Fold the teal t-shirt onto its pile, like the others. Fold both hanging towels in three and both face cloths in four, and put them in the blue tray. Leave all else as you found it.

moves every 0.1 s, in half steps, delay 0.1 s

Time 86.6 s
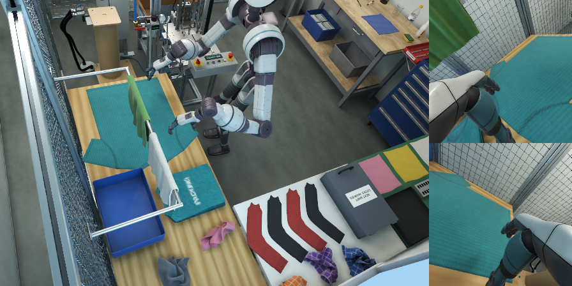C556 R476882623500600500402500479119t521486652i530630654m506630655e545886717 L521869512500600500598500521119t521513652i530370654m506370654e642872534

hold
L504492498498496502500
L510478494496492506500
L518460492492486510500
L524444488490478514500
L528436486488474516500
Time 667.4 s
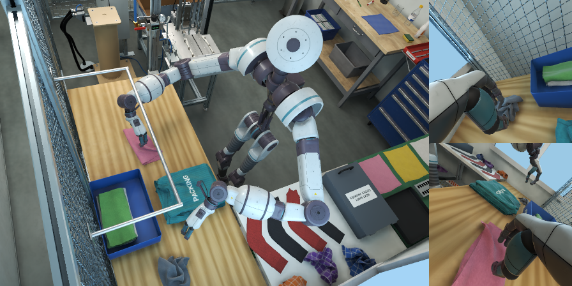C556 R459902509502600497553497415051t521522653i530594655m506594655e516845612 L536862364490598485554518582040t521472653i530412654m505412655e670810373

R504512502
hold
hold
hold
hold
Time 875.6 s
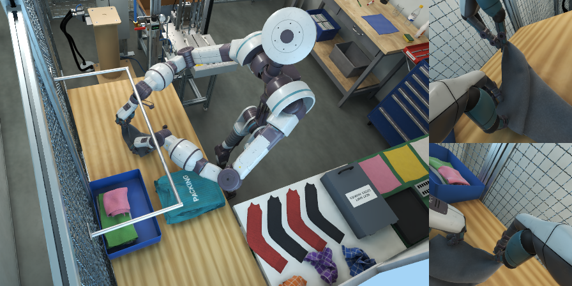C556 R435885522492600503424496436000t520546653i531561655m507564655e518842636 L463911495499600500600501492035t521470653i530414654m506415655e583844424

Lt500494500i500505500m500505500
L500508500i500504500m500505500
Lt500494500i500505500m500505500
L500506500t500493499i500505500m500505500
Lt500493499i500505500m500505500
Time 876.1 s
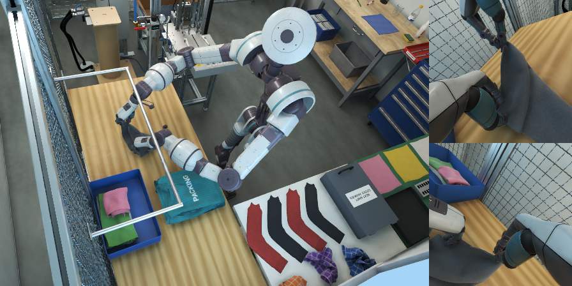C556 R435885522492600503424496436000t520546653i531561655m507564655e518842636 L463911495499600500600501492023t521465654i530421655m506423655e583844424

Lt500493499i500505500m500506500
Li500505500m500506500
Lt500495500i500505500m500506500
L500508500t500495500i500506500m500506499
Lt500495500i500506500m500506499
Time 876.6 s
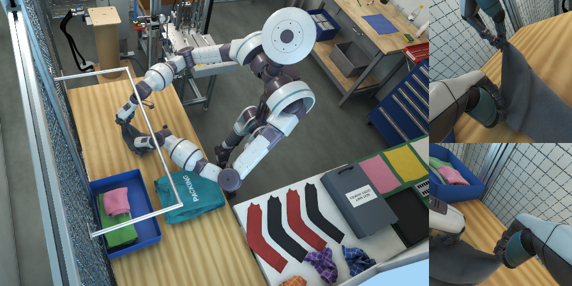C556 R435885522492600503424496436000t520546653i531561655m507564655e518842636 L463911495498600500600502492008t521458653i530428655m506431655e583844424

Li500506500m500506500
L500506500t500499500i500507500m500505500
Li500507499
L500508500t502484495i499510496m500504497
Lt503472490i498516493m501508495
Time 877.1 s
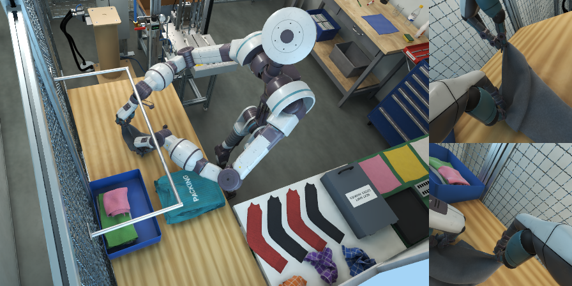C556 R435885522492600503424496436000t520546653i531561655m507564655e518842636 L463911495498600500600502492000t521456654i530436655m506438655e583844424

Lt504465485i498519490m501510494
hold
hold
hold
L502506500
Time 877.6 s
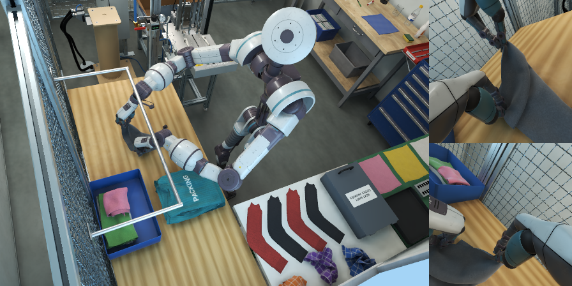C556 R435885522492600503424496436000t520546653i531561655m507564655e518842636 L463911495498600500600502492000t521449652i532439654m506442652e583844425

hold
L500508500
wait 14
L500508498
L496506494
L492506490
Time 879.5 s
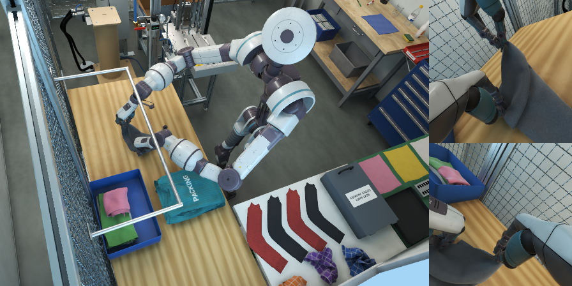C556 R435885522492600503424496436000t520546653i531561655m507564655e518842636 L463911495498600500600502492000t521448652i532439654m506442652e583844425

L490504488
L490504486
L490504486
L490504486
L490502488
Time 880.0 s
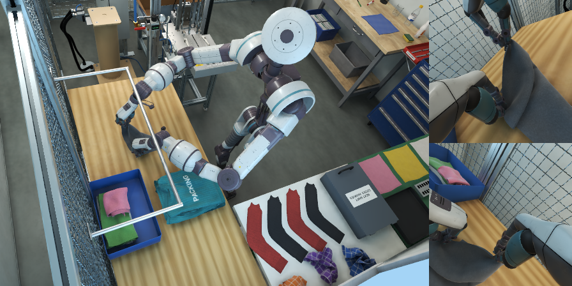C556 R435885522492600503424496436000t520546653i531561655m507564655e518842636 L460911492498600500600502492000t521448652i532439654m506442652e582844424

L490502488
L488504488
L490502488
L490502488
L490502488i497519491
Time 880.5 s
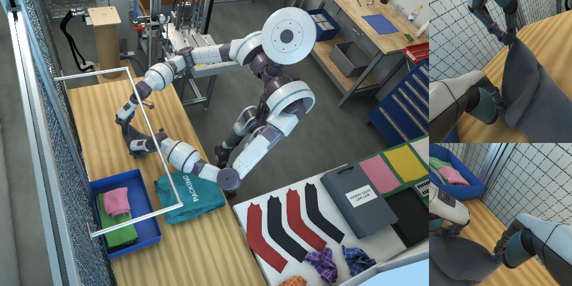C556 R435885522492600503424496436000t520546653i531561655m507564655e518842636 L458911489498600500600502492000t521448652i532439654m506443652e582843424

L490502488
L490502488
L490504488
L492504490i500521490
L496502492
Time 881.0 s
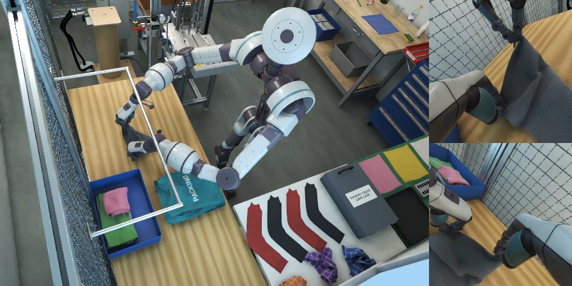C556 R435885522492600503424496436000t520546653i531561655m507564655e518842636 L455911486498600500600502491000t520448652i529438654m506443652e581842424

hold
hold
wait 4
R500498500 L500496500500498500500
L500490500500494500500t504480492i500512495m500500499
L504482502500490500500t502502499i501491501m499487502
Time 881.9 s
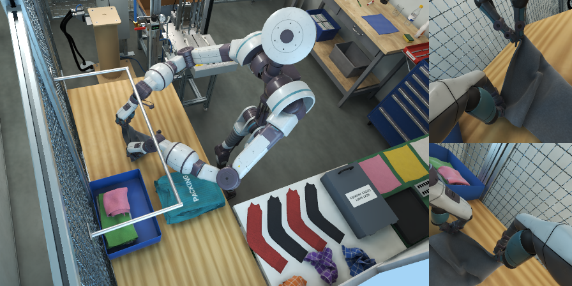C556 R435885522492600503424496436000t520546653i531561655m507564655e518842636 L455911485498600500600502492000t520448652i529438654m506443652e581842424

L508480506500488500500t501522502i501476501m499473503
L508482506500480500500t501524502i501476500m499477502
L506488504500474500500t500522502i500481500m501485500
L506492506498470500500t500510500i500492499m501490500
L506494506498468500500
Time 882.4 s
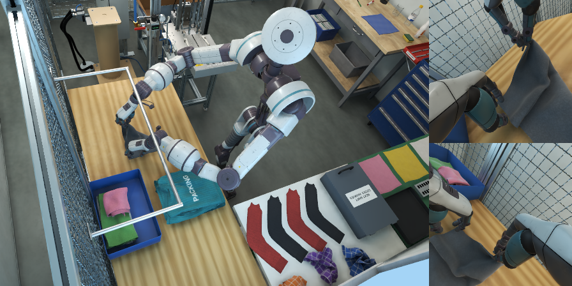C556 R435885522492600503424496436000t520546653i531561655m507564655e518842636 L456907486498600500600502507034t521470654i530413655m505417654e582844425

L506494508498468500500e494514522
L508494508498468502500e492514522
L508494508498468502500e494516524
L510496508498468500500e494516528
L506494508498474500500e492512524
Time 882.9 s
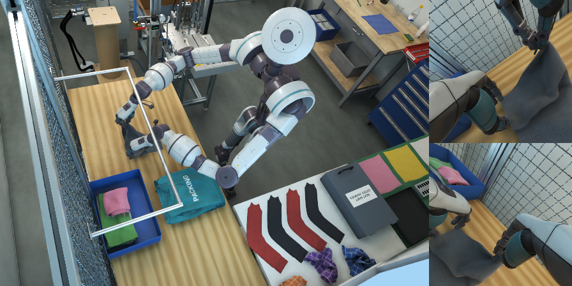C556 R435885522492600503424496436000t520546653i531561655m507564655e518842636 L458905487497600499593503536043t521473653i530410654m506410655e581848431

L504496506498482500500e494508518
L504502502500490500500
R500500500
hold
hold
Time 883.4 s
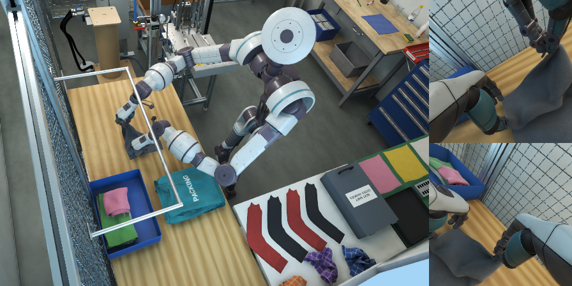C556 R435885522492600503424496436000t520546653i531561655m507564655e518842636 L459904488497600499587504550043t521473653i530410654m506410655e580850435

hold
hold
hold
L494504500500502500500
L486510500500504498500
L476516502500508498500
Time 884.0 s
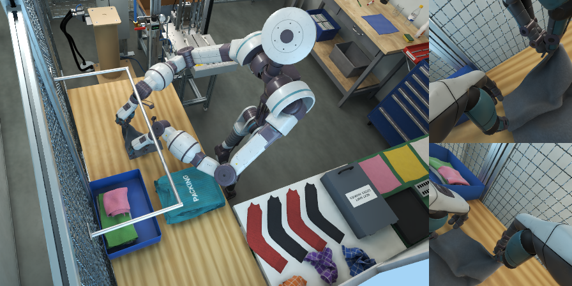C556 R435885522492600503424496436000t520546653i531561655m507564655e518842636 L459904488497600499587504549043t521473653i530410654m506410655e580850435

L472518500500510500500
L476516500500510500500
L482512500500506500500
L490506500500504500500
hold
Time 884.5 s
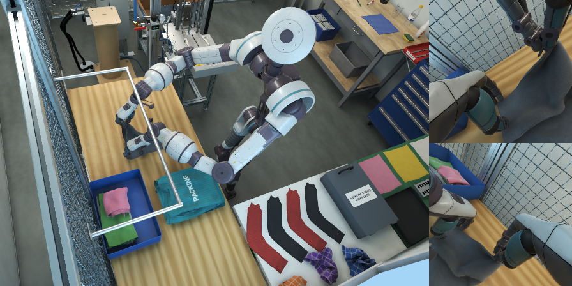C556 R435885522492600503424496436000t520546653i531561655m507564655e518842636 L453908488498600498591502542043t521473653i530410654m506410655e576849437

hold
hold
L500504500
L500510500
L500516500
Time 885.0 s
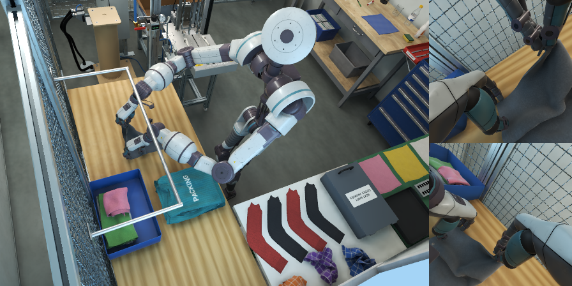C556 R435885522492600503424496436000t520546653i531561655m507564655e518842636 L453909488498600499591502542043t521473653i530410654m506410655e576849437

L500518500
L500516500
L502514500
L502512500t501500500
L500510498
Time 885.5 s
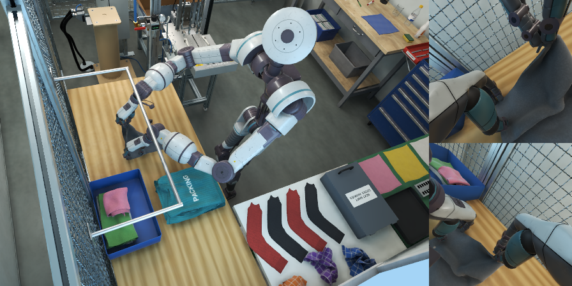C556 R436885523492600503424496436000t520546653i531561655m507564655e518842636 L453911489498600499591502542043t520473653i530410654m506410655e576850439

L500508498
Lt502501501
hold
L500506498
hold
Lt502501500
hold
Lt503501500
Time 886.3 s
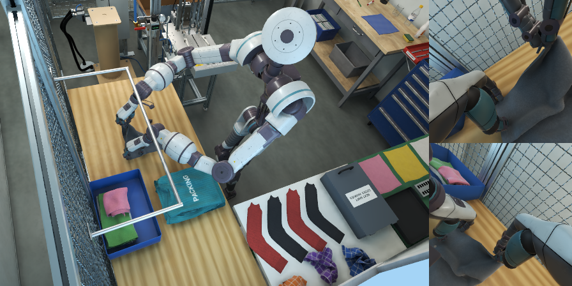C556 R435885523492600503424496436000t520546653i531561655m507564655e518842636 L453911488498600499591502542043t521474653i530410654m506410655e576850438

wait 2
R498500500
L500506500500500498500
L500508500502500496500
L500508500502500496500t502501501
hold
L500508500500498498500
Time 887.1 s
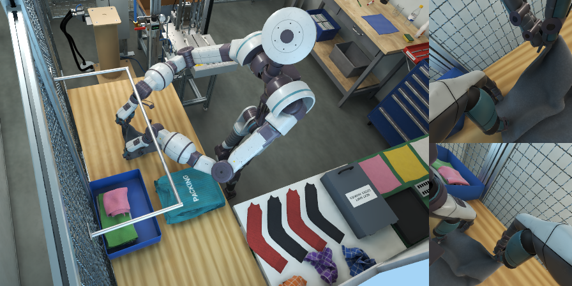C556 R435885523492600503424496436000t520546653i531561655m507564655e518842636 L453911488501600500591499541043t522474653i530410654m506410655e576850439

hold
hold
Li500500501
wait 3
L502508500500500500500t501501500i500499500
hold
Lt501501499m500500499
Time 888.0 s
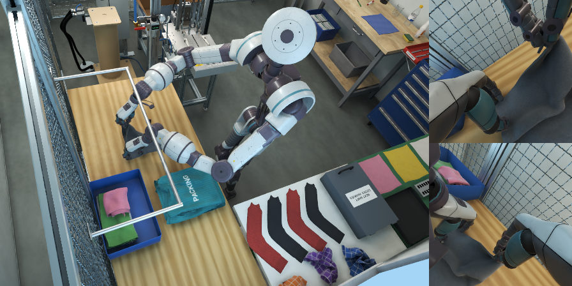C556 R435885523492600503424496436000t520546653i531561655m507564655e518842636 L452911488501600500591499542043t522474654i530411655m506410655e575850439

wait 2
Lt500497501i500505500m500503501
Li500506500
L502510500t500496501i500506500m500504501
Lt500494500i500507500m500505500
Lt500493500i500507500m500506500
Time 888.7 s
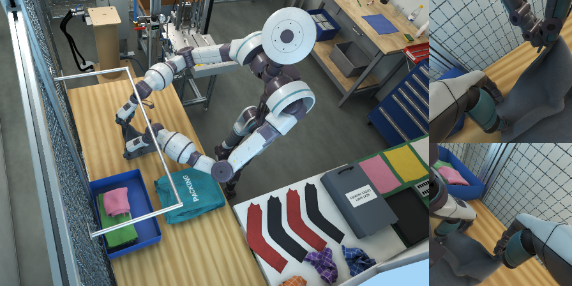C556 R435885523492600503424496436000t520546653i531561655m507564655e518842636 L452911489501600500591499542037t522472654i530416655m506414655e575850439

L502510498t500493500i500507500m500506500
Lt500494500i500507500m500505500
Lt500493499i500507499m500505500
L502508498t500493499i500508499m500505500
Lt500494499i500507499m500505500
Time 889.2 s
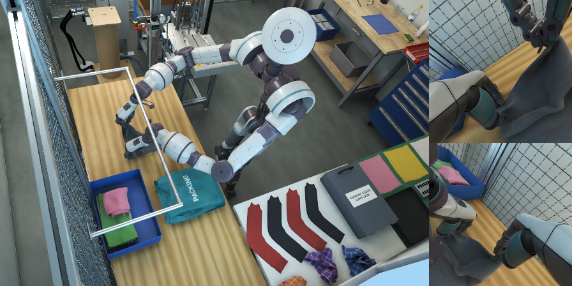C556 R435885523492600503424496436000t520546653i531561655m507564655e518842636 L452911489501600500591499542019t522463654i530425655m506422655e576850439

Lt500495500i500505500m500505500
L502508500t500496500i500505500m500505500
L502510500t500496500i500505500m500505500
Lt500494500i500506500m500506500
Lt500498500i500506500m500506500
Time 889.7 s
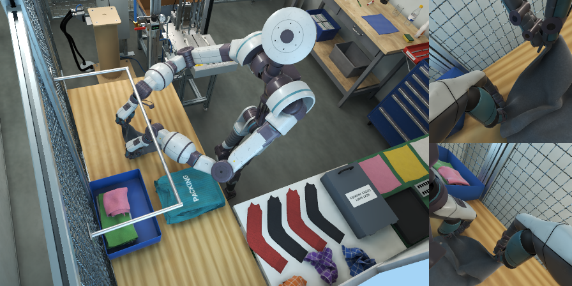C556 R435885523492600503424496436000t520546653i531561655m507564655e518842636 L452911488501600500591499542008t521459654i530432655m506429655e576850439

L502510498i500507499m500504499
Lt501484495i500511496m500507497
L502510500t502471490i499518492m501510495
L502508500t504461485i499523489m501513494
hold
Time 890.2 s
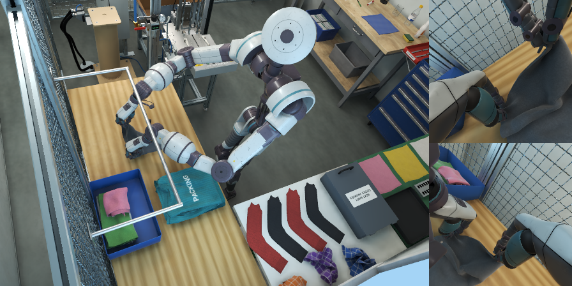C556 R435885523492600503424496436000t520546653i531561655m507564655e518842636 L452911489501600500591499542003t522457654i530436655m505432655e575850439

Lt504465485i499524489
Lt504465485
L502510498
hold
hold
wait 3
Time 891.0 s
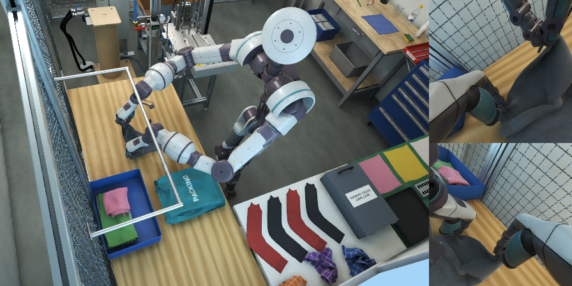C556 R435885523492600503424496436000t520546653i531561655m507564655e518842636 L452911488501600500591499542001t523455654i531435655m505433655e576850439

hold
L500508500
hold
hold
hold
L502510500
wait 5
L500508500
hold
hold
hold
L502510500
hold
hold
hold
R498498504498504498500 L502496496500502500500
R496494510496506496500 L506480494500504502500
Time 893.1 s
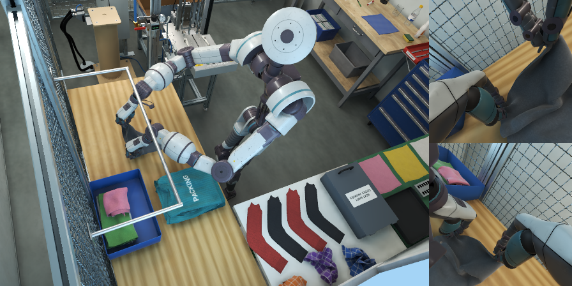C556 R435885523492600503423496436000t520546653i531561655m507564655e518842636 L453911488501600500591499542001t523455654i531435655m505433655e576850439

R494486514494508496500 L508460490498506504500
R496480516492508496500 L510442490498506506500
R500480516492510498500 L514436490498506506500e510480466
R504480518492510498500 L516440492498506506500e512480464
R512476516492512500500 L518440494498508506500e514482466
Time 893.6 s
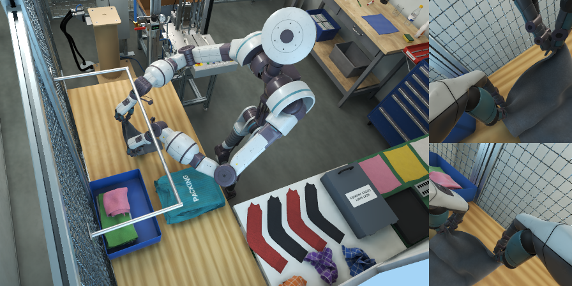C556 R435881526495600497418494442000t520546653i531561654m507564655e519841639 L455898486496600498593504537001t523455654i531435656m505433655e578847432

R518472516490512502500 L524442494498508506500e516484466
R526470516492512504500m500488494 L528442496498506506500e518486466
R530470518492512502500 L530442496498504506500e518486470
R532466514492512502500 L530442498498504506500e516486470
R530466516494510502500 L530442498498506506500
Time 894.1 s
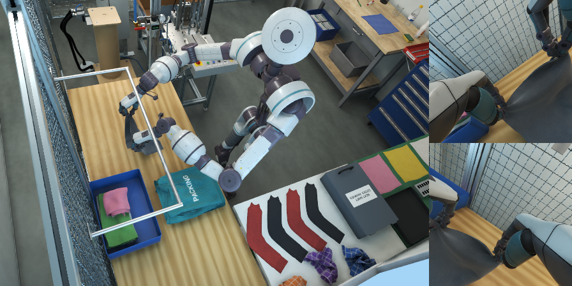C556 R440872530492599489413488453000t519546653i530561654m506564655e524842646 L462882485489599496594512532000t523455654i531435656m505433655e583843423

R532468516494510502500 L532448498498506504500
R530464516492512502500 L530442500498506504500
R532462516492514502500 L530442502498504504500
R532462516494514504500 L532446506498504506500e510482478
R532460516494514504500 L532444506498504506500
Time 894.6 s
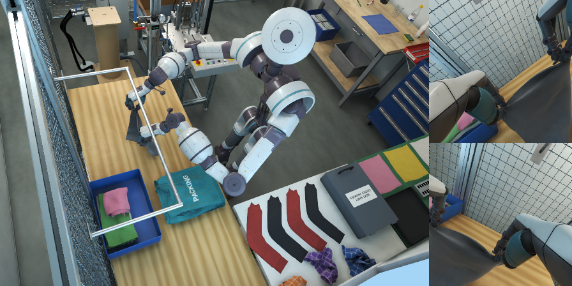C556 R448862534488598483408482464000t519546653i530561654m506564655e528841653 L470867485483598495595518527000t523455654i531435656m505433655e587840417

R532458516492516504500 L532444506498502506500
R534458516492516504500 L532446508498502504500i497526488
R536454516494518504500 L534446508498502504500
R536452516494518504500 L534444510498502506500e504480484
R536454514494516504500 L534448510498502506500
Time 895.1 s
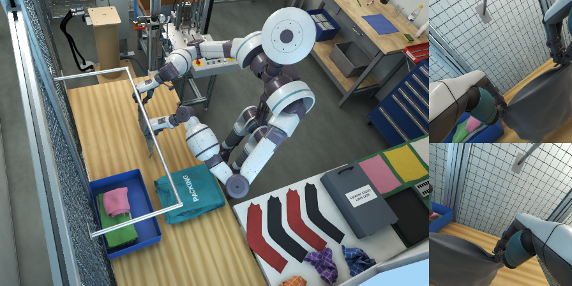C556 R457850538481595478405476480000t519546653i530561654m506564655e533842658 L478852487477597494594524524000t523453653i531434656m506438653e589836412

R530462512494512502500 L528456510498502504500
R520472508496510502500 L520472508500502502500
R510486504 L508486504
hold
hold
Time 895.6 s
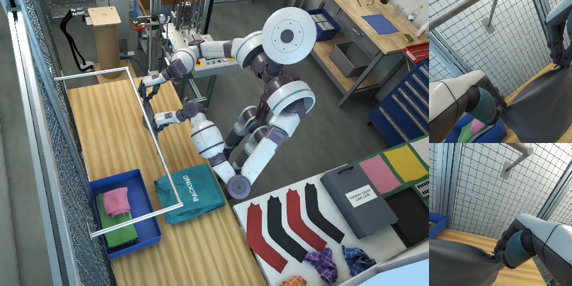C556 R463842540476594475404473489000t519546653i530561654m506564655e534842659 L484843489473596494593528523000t523453653i531434656m506438653e590833410

R498500500
hold
hold
hold
hold
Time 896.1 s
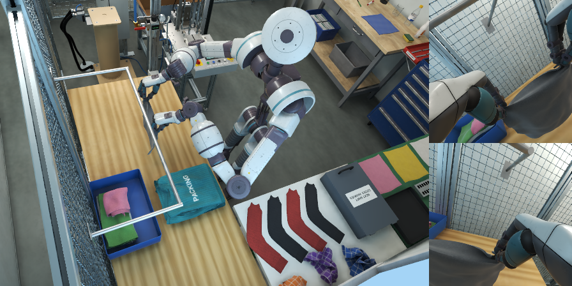C556 R463842540476594475404473489000t519546653i530561654m506564655e534842659 L483843489473596494593527523000t523453653i531434656m506438653e590833410

hold
hold
hold
hold
hold
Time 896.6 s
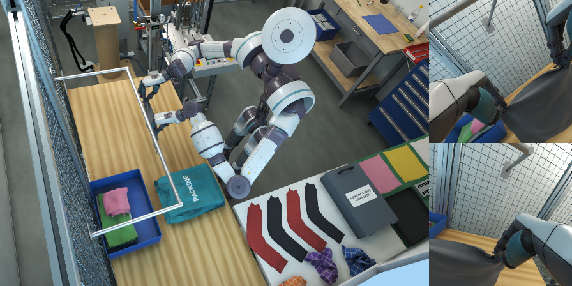C556 R463842540476594475404473489000t519546653i530561654m506564655e534842659 L483843489473596494593527523000t523453653i531434656m506438653e590833410

hold
hold
hold
hold
hold
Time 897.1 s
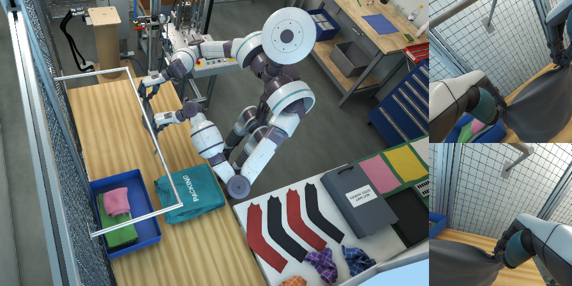C556 R463842540476594475404473489000t519546653i530561654m506564655e534842659 L483843489473596494593527523000t523453653i531434656m506438653e590833410

hold
hold
hold
hold
hold
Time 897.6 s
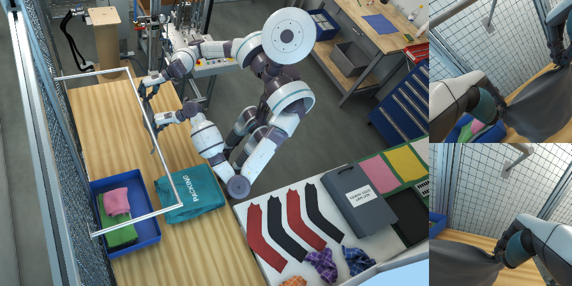C556 R463842540476594475404473489000t519546653i530561654m506564655e534842659 L483843489473596494593527523000t523453653i531434656m506438653e590833410

hold
hold
hold
hold
hold
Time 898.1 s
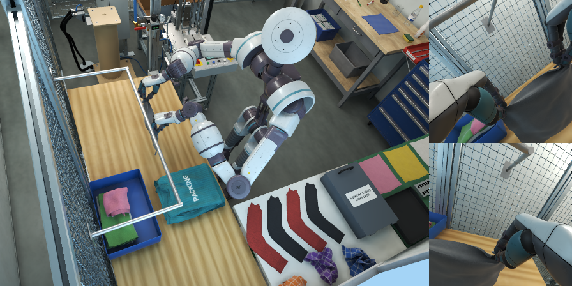C556 R463842540476594475404473489000t519546653i530561654m506564655e534842659 L483843489473596494593527523000t523453653i531434656m506438653e590833410

hold
hold
hold
hold
hold
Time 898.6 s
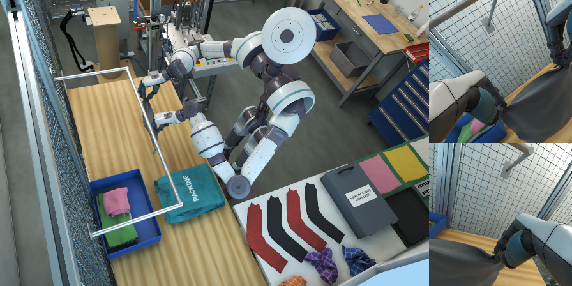C556 R463842540476594475404473489000t519546653i530561654m506564655e534842659 L483843489473596494593527523000t523453653i531434656m506438653e590833410

hold
hold
hold
hold
hold
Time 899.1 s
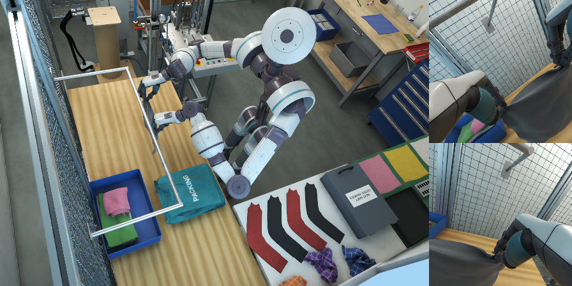C556 R463842540476594475404473489000t519546653i530561654m506564655e534842659 L483843489473596494593527523000t523453653i531434656m506438653e590833410

hold
hold
hold
hold
hold
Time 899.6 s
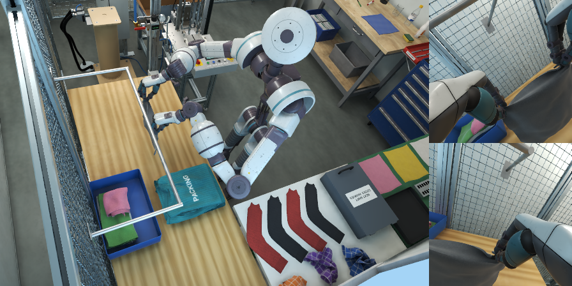C556 R463842540476594475404473489000t519546653i530561654m506564655e534842659 L483843489473596494593527523000t523453653i531434656m506438653e590833410

hold
hold
hold
hold
hold
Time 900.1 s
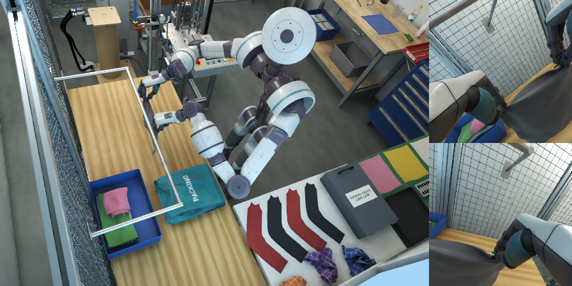C556 R463842540476594475404473489000t519546653i530561654m506564655e534842659 L483843489473596494593527523000t523453653i531434656m506438653e590833410

hold
hold
hold
hold
hold
hold
